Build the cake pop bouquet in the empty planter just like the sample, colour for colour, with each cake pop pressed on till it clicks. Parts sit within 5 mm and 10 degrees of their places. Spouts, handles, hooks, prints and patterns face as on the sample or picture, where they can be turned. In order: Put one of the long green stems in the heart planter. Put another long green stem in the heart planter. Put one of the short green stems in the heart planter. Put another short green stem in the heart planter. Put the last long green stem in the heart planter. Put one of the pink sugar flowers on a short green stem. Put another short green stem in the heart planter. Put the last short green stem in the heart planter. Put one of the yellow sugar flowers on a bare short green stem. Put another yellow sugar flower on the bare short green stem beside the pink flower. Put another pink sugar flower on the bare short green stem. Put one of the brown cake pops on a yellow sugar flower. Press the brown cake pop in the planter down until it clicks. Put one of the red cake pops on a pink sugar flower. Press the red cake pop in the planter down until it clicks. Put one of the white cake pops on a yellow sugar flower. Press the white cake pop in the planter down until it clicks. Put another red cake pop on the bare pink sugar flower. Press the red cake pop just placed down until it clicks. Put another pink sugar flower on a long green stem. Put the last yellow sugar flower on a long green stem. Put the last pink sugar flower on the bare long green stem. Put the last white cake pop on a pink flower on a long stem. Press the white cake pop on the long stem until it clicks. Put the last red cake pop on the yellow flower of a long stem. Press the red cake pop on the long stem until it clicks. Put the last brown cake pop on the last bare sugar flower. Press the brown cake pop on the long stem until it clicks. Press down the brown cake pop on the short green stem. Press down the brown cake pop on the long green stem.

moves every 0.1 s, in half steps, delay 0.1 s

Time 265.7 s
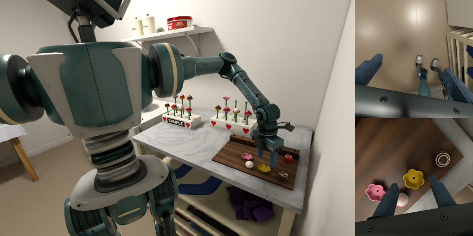C522 R586611391512599503527500404056e556516448 L327559446500600500592500538110e313518374

R496522501
R497536500
R499544501
R500536500
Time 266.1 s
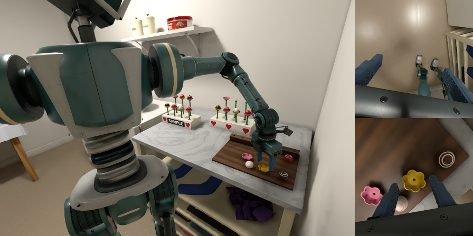C522 R585617391512599503527500404056e557516446 L327559446500600500592500538110e313518374

R500522500501500499497e516496476
R500512500e512490483
R500506500500500500497e507494490
hold
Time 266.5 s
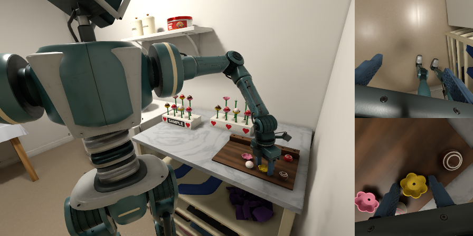C522 R585621391512599504527500404051e560515441 L327559446500600500592500538110e313518374

R500500500500500500497
hold
R500500500500500500497
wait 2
R500488500
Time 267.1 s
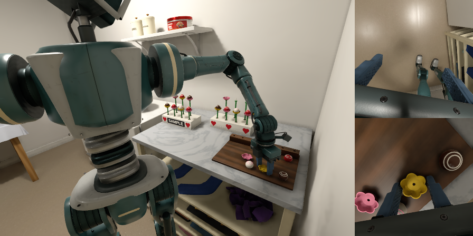C522 R585621391512599503527500404047e561515440 L327559446500600500592500538110e313518374

R500474500500500500497
R500454503
R501436513500498500500
R503432544500492500500
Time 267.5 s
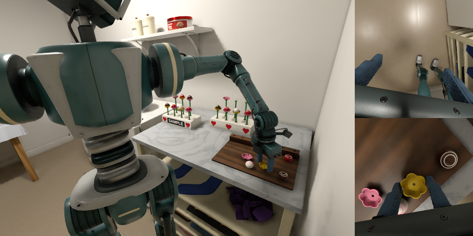C522 R585616391512599503527500404046e558514444 L328559446500600500592500538110e313518374

R504436576500488500500
R506444596500486500500
R507452606501484501500
R507458609501482501500
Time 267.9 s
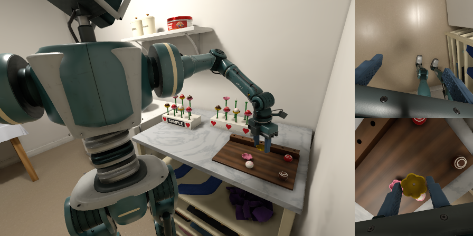C522 R586601406512599504535500406045e545511459 L327559446500600500592500538110e313518374

R507458609500482500500
R507458609500484500500
R509458608500484500500
R509456608500482500500
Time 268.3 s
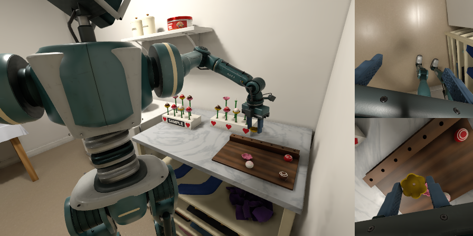C522 R588592430511599506547500412045e529507470 L327559446500600500592500538110e313518374

R507456609500482500500
R507458609500484500500
R507458609501484501500
R509458608503484500500
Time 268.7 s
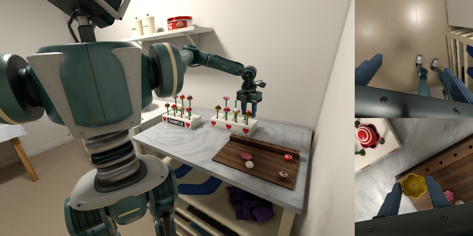C522 R590582454510599506558499418045e517504474 L327559446500600500592500538110e313518374

R509460608501484499500
R507464609500484500500
R507470612500484500500e504496499
R509478613501486499500
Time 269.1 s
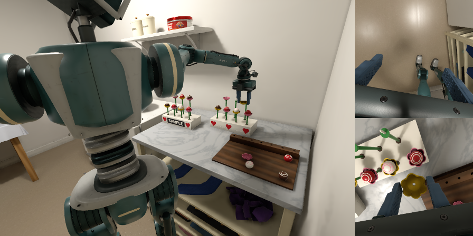C522 R591573478509599508567500426045e513503475 L327559446500600500592500538110e313518374

R507484609503488500500
R508490595500490500500
R507496577500492500500
R506500552
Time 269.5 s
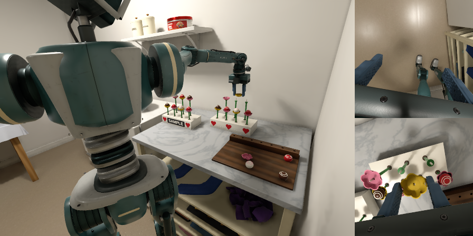C522 R593569501508599509574500433045e517505474 L327559446500600500592500538110e313518374

R502500531503498500500
R501500516
hold
hold
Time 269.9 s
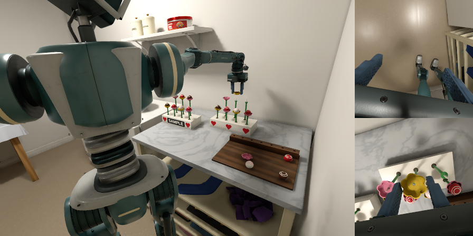C522 R594569509508599509576500435045e521507473 L327559446500600500592500538110e313518374

hold
R499502499
R497504494500498500500
R496508493
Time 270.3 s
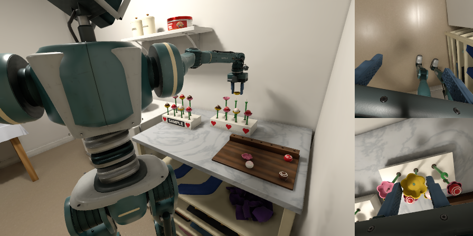C522 R594569509508599510576500435045e521507473 L327559446500600500592500538110e313518374

R494508494
R494508494
R494508494
R494508494
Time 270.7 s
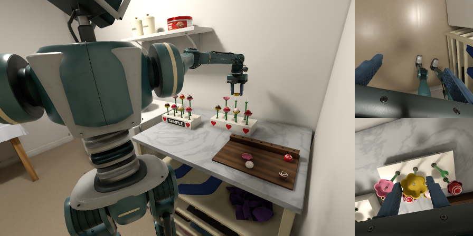C522 R593571508508599510576500435045e519508474 L327559446500600500592500538110e313518374

R497508494
R500510497
R500512500
R500512500
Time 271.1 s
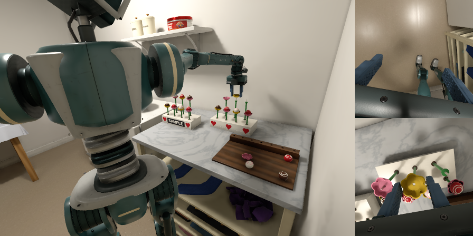C522 R592573507508599510576500435045e518509474 L327559446500600500592500538110e313518374

R500510500e501496499
R500510500e501498499
R500510500
R500512500
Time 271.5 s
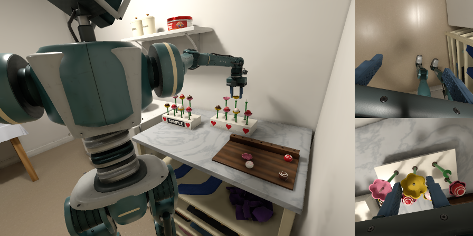C522 R592575507508599510576500435045e519509474 L327559446500600500592500538110e313518374

R500512500
R500512500
R500510500
R500510500
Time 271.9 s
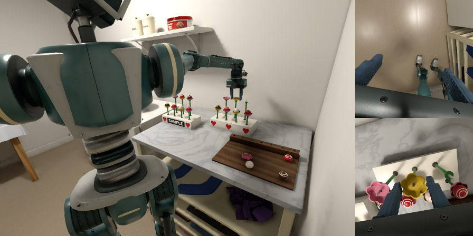C522 R592578507508599510576500435045e519510474 L327559446500600500592500538110e313518374

hold
R500500500
hold
hold
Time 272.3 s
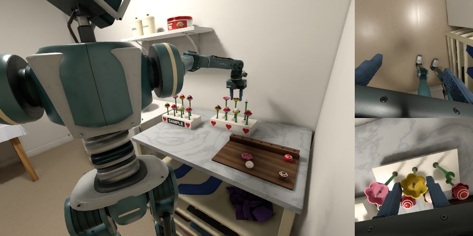C522 R592579507508599510576500435045e519511474 L327559446500600501592500538110e313518374

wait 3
R500500500500500500508
hold
hold
R500500500
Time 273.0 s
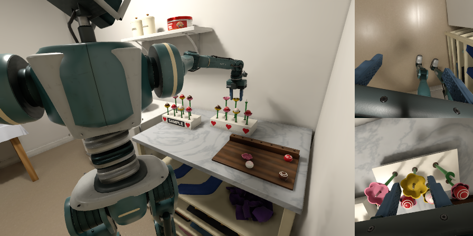C522 R592579507508599510576500435053e519511474 L327559446500600500592500538110e313518374

hold
hold
R500490500
R500476497500500500503
R497458491500498500500
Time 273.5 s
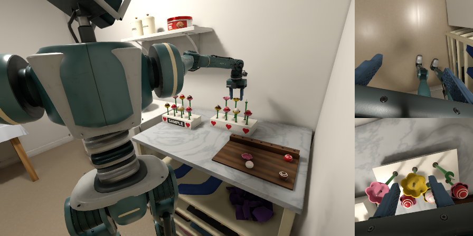C522 R592577507508599510576500435053e519511474 L328559446500600500592500538110e313518374

R496450479500496500500
R490484443500490500500
R485526412500484500500e470482506
R483546398500480500500
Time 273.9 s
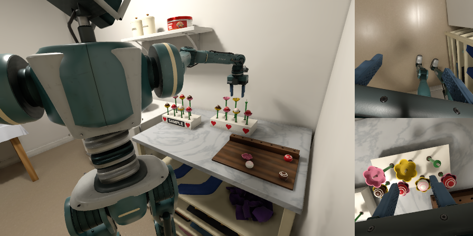C522 R590572498508599510580500440056e515506475 L327559446500600500592500538110e313518374

R481548393499480499500
R481548393499480499500
R481550393499480501500
R483550392499480501500
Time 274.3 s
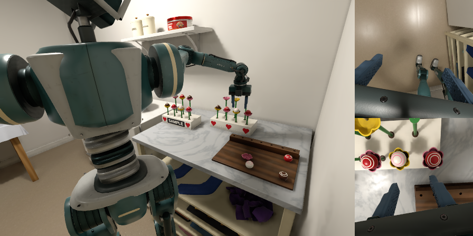C522 R586582475507599511588500452056e511504475 L327559446500600500592500538110e313518374

R483548392500480500500
R481548393500480500500
R483548392497480500500e546512487
R483548392497480500500
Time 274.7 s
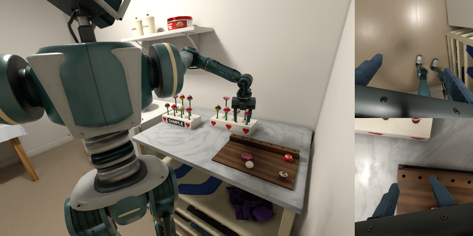C522 R582593451505599512594500466056e517506474 L327559446500600500592500538110e313518374

R483548395500480500500
R483548395500480500500
R483546398500480500500
R485540412499482499500
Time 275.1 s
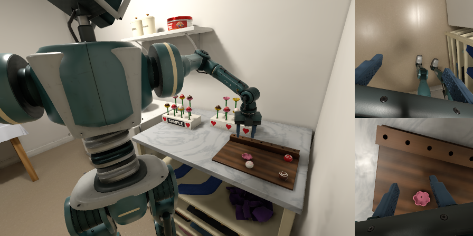C522 R578604427503599512598500480056e530511469 L327559446500600500592500538110e313518374

R488532429497486500500
R491520450499490501500
R496512470500494500500
R499506487
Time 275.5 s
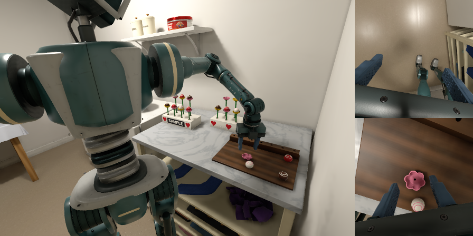C522 R576610414502599512599500489056e541516462 L327559446500600500592500538110e313518374

R499502496
hold
hold
R501510501
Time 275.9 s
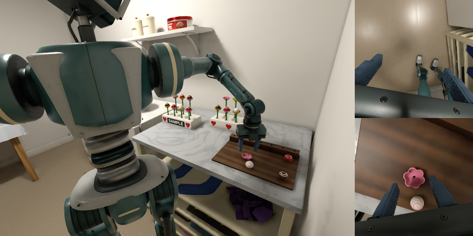C522 R575611412502599512599499490056e543517461 L327559446500600500592500538110e313518374

R501522501
R500534500
R500542500
R501536501
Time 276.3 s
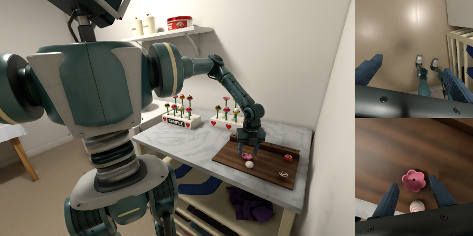C522 R576617413502599512599500490056e544518459 L327559446500600500592500538110e313518374

R501522499500500500497
R500510500
R500504500
R500502500499500501497
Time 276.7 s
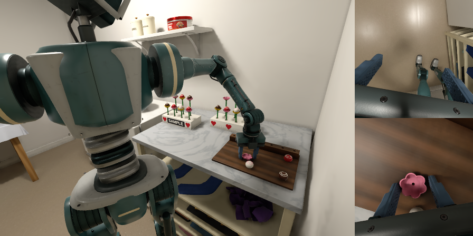C522 R576621413502599512599500490053e547519457 L327559446500600500592500538110e313518374

hold
R500500500500498500497
hold
R500500500500500500497
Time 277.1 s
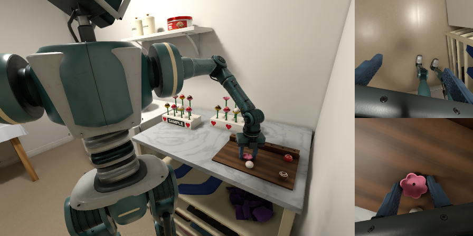C522 R576621413501599512600500491048e547519457 L327559446500600500592500538110e313518374

hold
R500498500
R500490500
R500476500500500500497
R501454504500502500500
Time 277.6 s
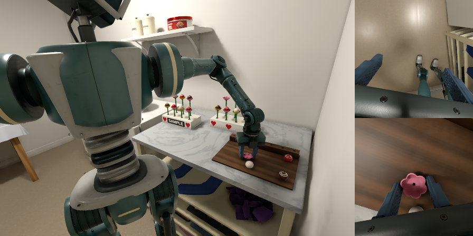C522 R576620413501599512600500491046e547519457 L328559446500600500592500538110e313518374

R504436513
R512428538500508500500
R522428567500516500500
R531434587500520500500
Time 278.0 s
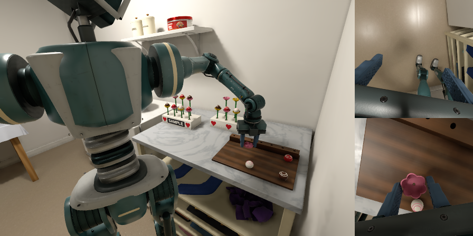C522 R578605418502599511599500486045e539515464 L327559446500600500592500538110e313518374

R535442597501520501500
R536446601501522501500
R536448601500522500500
R536446598501522499500
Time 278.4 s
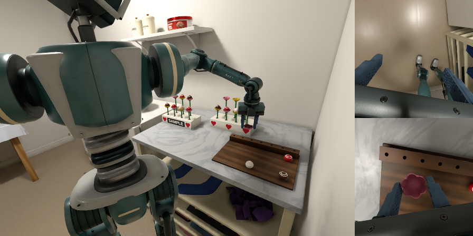C522 R585592440503599511595500470045e527510471 L328559446500600500592500538110e313518374

R535446597501522499500
R535446597500522500500
R536448598500522500500
R534450600500522500500
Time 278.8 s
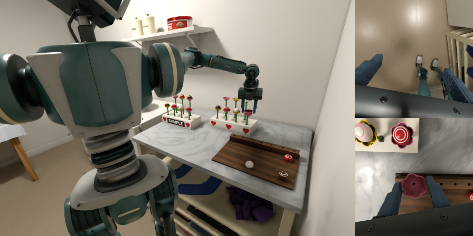C522 R593580461505599510589500455045e520507473 L327559446500600500592500538110e313518374

R536454601500522500500
R537462603501520499500
R537472600503518500500
R532484588503514500500
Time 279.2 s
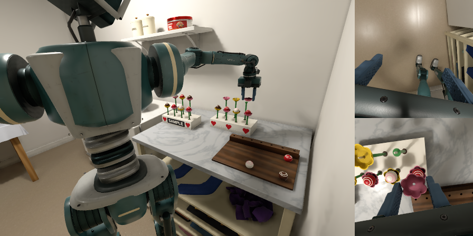C522 R601571484507599509581500442045e522507473 L327559446500600500592500538110e313518374

R528492573501512499500
R521498551501508499500
R512500530
R505500514503502500500
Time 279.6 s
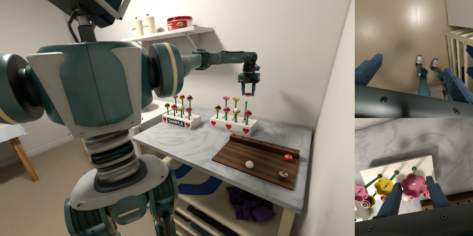C522 R606569498508599509577499436045e530510469 L328559446500600500592500538110e313518374

hold
hold
hold
R499502499
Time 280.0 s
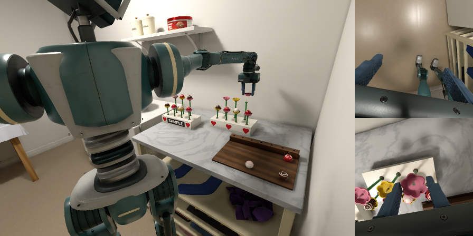C522 R607569499508599509577500436045e532510468 L327559446500600500592500538110e313518374

R496506496
R494508494
R494508494
R496508493499500501500
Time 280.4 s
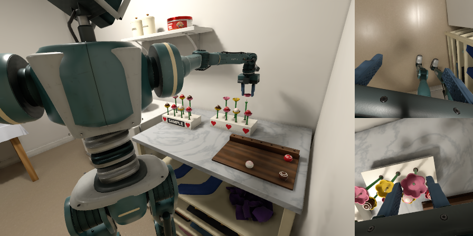C522 R606570498508599510576500436045e530510469 L327559446500600500592500538110e313518374

R495508491e493494501
R495508491
R496508496
R499510499
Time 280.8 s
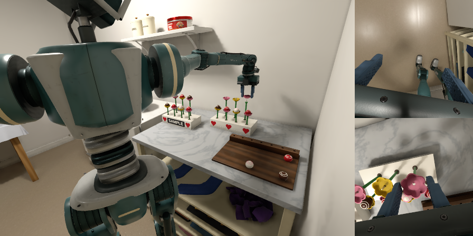C522 R605572496507599509576500436045e529510470 L327559446500600500592500538110e313519374

R500512500
R501510501
R500510500
R500512500
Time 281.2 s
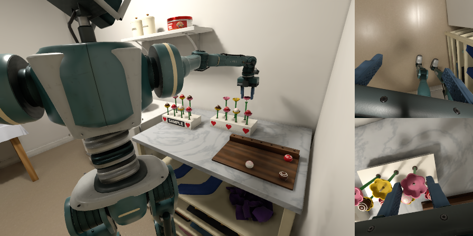C522 R605574496507599509577500436045e529511470 L328559446500600500592500538110e313518374

R500512500
R500512500
R500512500
R500510500
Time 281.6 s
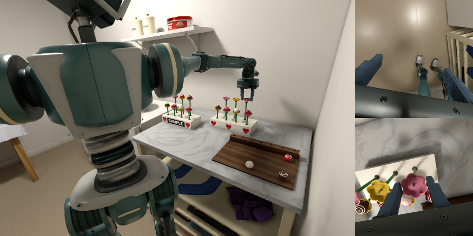C522 R605577496507599509577500436045e529512470 L328559446500600500592500538110e313518374

R500510500
R500510500
R500500500
hold
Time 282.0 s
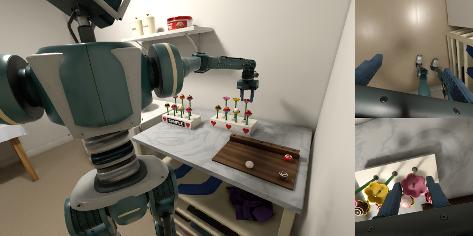C522 R604579496507599509577500436045e529513470 L327559446500600501592500538110e313518374

hold
hold
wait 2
R500500500500500500508
hold
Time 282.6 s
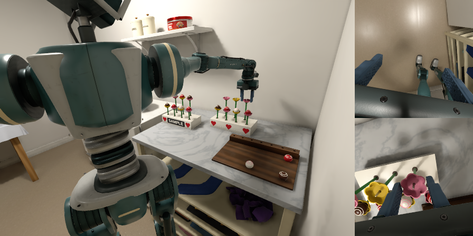C522 R605579496507599509576500436045e529513470 L327559446500600500592500538110e313518374

hold
hold
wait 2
R500490500
R501476499
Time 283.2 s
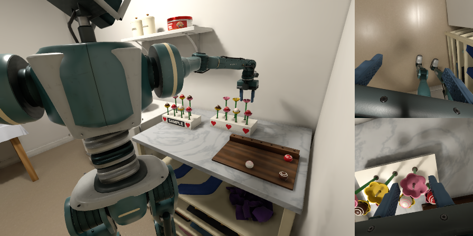C522 R604578496507599509576500436053e529513470 L327559446500600500592500538110e313518374

R499458493
R493450484
R483478453500496500500
R474516420500494500500
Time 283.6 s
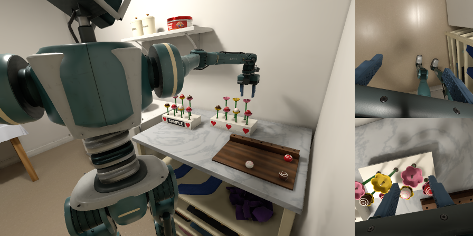C522 R604570494507599509577500436053e528509470 L328559446500600500592500538110e313518374

R470538405500492500500e466490513
R467544399500492500488e473492509
R467542399500492500500
R468542397500492500500
